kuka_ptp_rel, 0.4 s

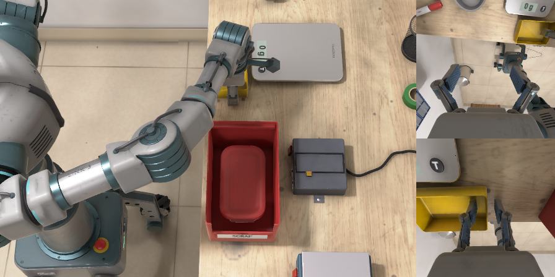R joints 104 -11 -108 61 109 -78 69, 505 147 924, 0 0 -100, -1 -100 0, 36. L joints -22 128 34 89 123 -93 20, 465 417 1149, 0 0 -100, 0 -100 0, 96. Torso joints 323. Base. Camera 481 -650 2291, -2 44 -90, 100 -2 -4

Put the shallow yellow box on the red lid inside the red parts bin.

R: PTP_REL {A1 0.16, A2 -0.36, A3 -0.48, A4 -0.52, A5 0.59, A6 0.07, A7 -0.36}
R: GRIP(0.0)
L: PTP_REL {A1 -0.02, A2 0.05, A3 0.02, A4 -0.10, A5 0.03, A6 -0.04, A7 -0.05}
